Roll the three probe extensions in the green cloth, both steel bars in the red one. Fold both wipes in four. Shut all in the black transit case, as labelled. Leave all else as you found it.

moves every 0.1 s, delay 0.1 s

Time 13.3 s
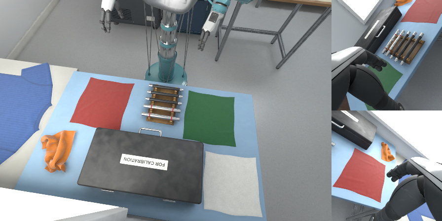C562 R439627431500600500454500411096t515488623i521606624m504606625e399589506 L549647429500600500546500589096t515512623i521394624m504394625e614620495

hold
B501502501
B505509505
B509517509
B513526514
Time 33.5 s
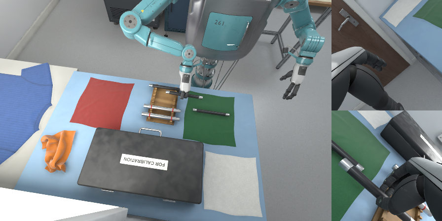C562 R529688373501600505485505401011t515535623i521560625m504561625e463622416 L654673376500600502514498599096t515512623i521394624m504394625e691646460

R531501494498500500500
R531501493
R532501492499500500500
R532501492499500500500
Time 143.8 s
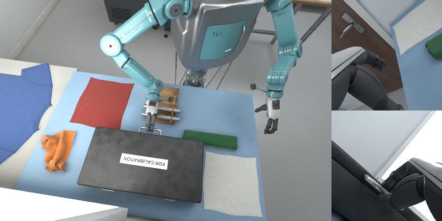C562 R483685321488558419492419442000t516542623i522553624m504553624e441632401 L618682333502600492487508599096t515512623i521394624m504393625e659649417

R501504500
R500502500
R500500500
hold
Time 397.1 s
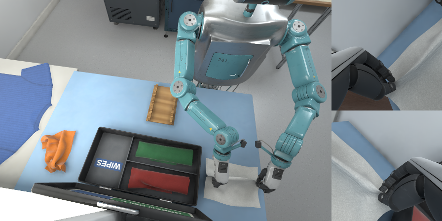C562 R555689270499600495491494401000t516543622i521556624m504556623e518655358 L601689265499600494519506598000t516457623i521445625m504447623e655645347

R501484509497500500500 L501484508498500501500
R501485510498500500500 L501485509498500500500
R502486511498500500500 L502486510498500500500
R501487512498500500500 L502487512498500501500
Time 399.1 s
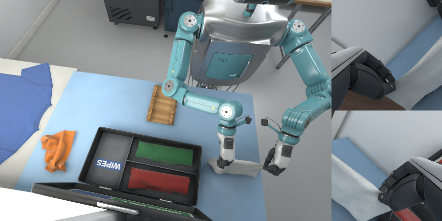C562 R557673284498599485491485402000t516543622i521556624m504556623e510659361 L603673279497599484519516597000t516457623i521445625m504447623e669644351

hold
hold
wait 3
R500501502 L500501502
R501503505 L501503505
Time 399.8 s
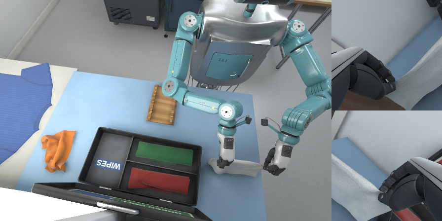C562 R557673285499599485491485402000t516543622i521556624m504556623e510659361 L603673279496599484519516597000t516457623i521445625m504447623e669645351

R501505508 L501505508
R501506511e494504504 L502506510
R502507513 L502508512
R502509514 L502509514
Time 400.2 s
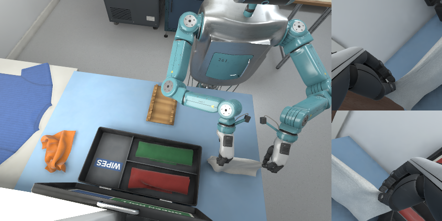C562 R558675288498599484491484402000t516543622i521556624m504556623e508661363 L604675282497599484519516597000t516457623i521445625m504447623e672646352

R502510514499500500500 L502510515e510504505
R502510514498500500500 L502510514499500500500e510504506
R502510514498500500500 L502510514498500500500e510506507
R502511515498500501500 L502511514498500500500
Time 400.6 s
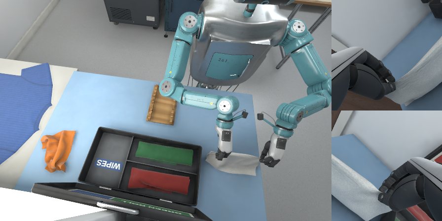C562 R559679294499598482491482402000t516543622i521556624m504556623e506665366 L605679288496598483519517597000t516457623i521445625m504447623e676649355

R502511514498500501500 L502511514498500500500
R502511514498500500500 L502510514498500501500
R502510514498500500500 L502511514498500501500
R501510514498500500500 L502511514498500500500
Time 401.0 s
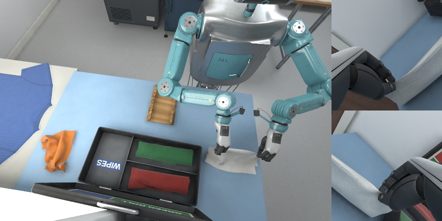C562 R559684300498598479491479403000t516543622i521556624m504556623e504670370 L606684294495598480519521596000t516457623i521445625m504447623e680653358

R502511514498500500500 L502511514498500500500
R502510514498500500500 L502510515498500500500
R502510515 L502509514
R502510515 L502510514
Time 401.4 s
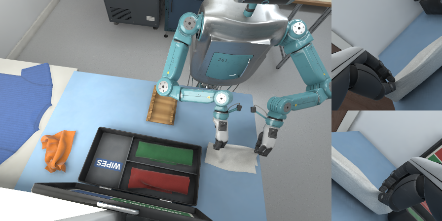C562 R560688306498597476491476403000t516543622i521556624m504556623e502674374 L607688301496597477519524595000t516457623i521445625m504447623e682656361

R502510514 L502510514
R502509514 L502510515
R502509515e496505505 L502509515500500500500
R502509515 L502509515e507503506
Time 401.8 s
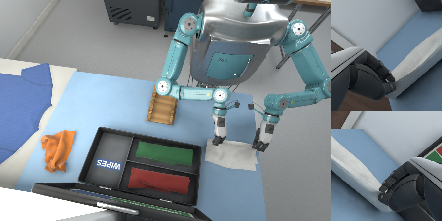C562 R561692313498597476491476403000t516543622i521556624m504556623e501677377 L607693307495597477519524595000t516457623i521445625m504447623e685659364

R502509515 L502508515e506502506
R502508515 L502508515e506503507
R502508516 L502509516500500500500e505505507
R502508516 L502508515
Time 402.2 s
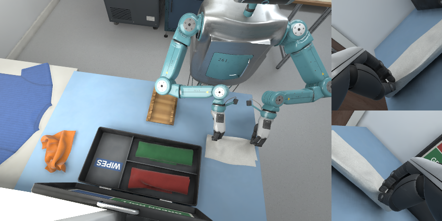C562 R562696319498597476491476403000t516543622i521556624m504556623e500679380 L608696313495597476519524595000t516457623i521445625m504447623e687660367

R502507516 L502507515
R502506516 L502506516
R503506516 L503506517
R503506516 L503505516
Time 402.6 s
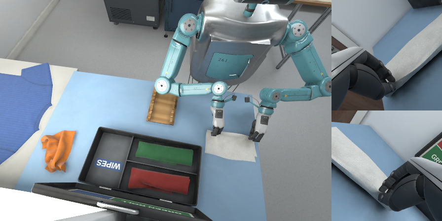C562 R563699326498597476491476403000t516543622i521556624m504556623e500682384 L609699320495597476519524595000t516457623i521445625m504447623e689662370

R502504514 L502504515
R501504513 L501504513
R501503510 L501503509
R501502506 L501502506
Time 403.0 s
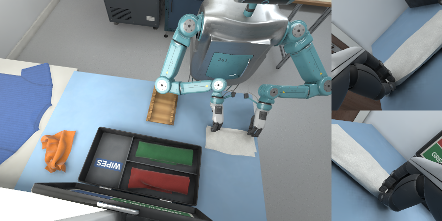C562 R564701332498597476491476403000t516543622i521556624m504556623e500684386 L610701326495597476519524595000t516457623i521445625m504447623e690664372

R501502503 L501502503
L500501501
hold
hold
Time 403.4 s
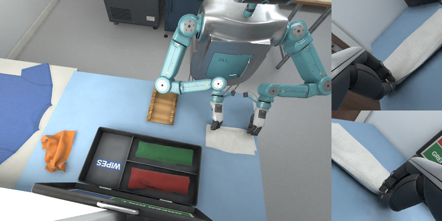C562 R564701333498597476491476403000t516543622i521556624m504556623e500684387 L610701327495597476519524595000t516457623i521445625m504447623e690664373

hold
L500501500
R500501500e498496500 Le501496500
Re497493502 Le500493501
Re498491505 Le500492504
Re498489508 Le499491506
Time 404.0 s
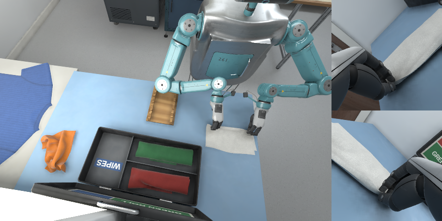C562 R564701333498597476491476403000t516543622i521556624m504556623e500682387 L610701327495597476519524595000t516457623i521445625m504447623e690662373

Re498486509 L500501500e499489507
Re498484509 Le499488508
Re498483510 Le498487508
Re498482510 Le498485508
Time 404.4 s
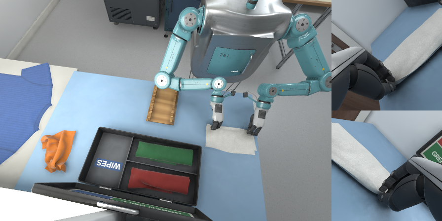C562 R564701333498597476491476403000t516543622i521556624m504556623e499675391 L610702327495597476519524595000t516457623i521445625m504447623e690657376

Re499481510 Le497485508
Re500481510 Le497485508
Re500481509 Le496485507
Re501481508 Le496485507
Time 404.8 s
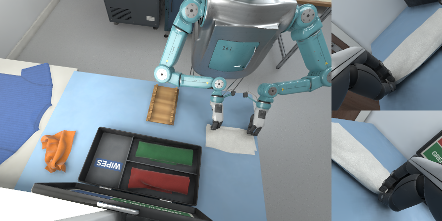C562 R564701333498597476491476403000t516543622i521556624m504556623e499667395 L610702327495597476519524595000t516457623i521445625m504447623e688650380

Re501482508 Le496486506
Re502484507 Le496487506
R500500500e502486505 L500499500e496489505
R500499500e501488504 Le497490504
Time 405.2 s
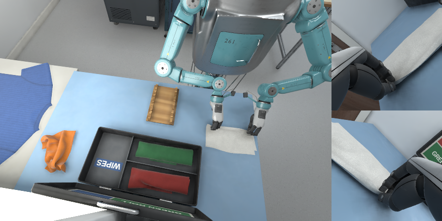C562 R564702334498597476491476403000t516543622i521556624m504556623e500660398 L610702327495597477519524595000t516457623i521445625m504447623e687644382

Re501491503 Le498492503
R500499500
Re501496501 L500499500e499497501
hold
